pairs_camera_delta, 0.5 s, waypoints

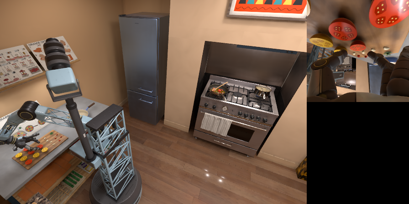R -1132 423 1526, 57 40 72, -50 -53 69, 61, tips 0 -43 176, 30 124 157, 0 40 178, -30 124 157. Base. Camera 1288, 0 -82 -57

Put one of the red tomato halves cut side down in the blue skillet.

position x=+0 y=+18 z=+14 rotation rx=+0.0 ry=-0.1 rz=+0.1 grip=-1 thumb thumb_x=+0 thumb_y=+1 thumb_z=+0 index index_x=+0 index_y=+1 index_z=-1 ring ring_x=+0 ring_y=+1 ring_z=-1
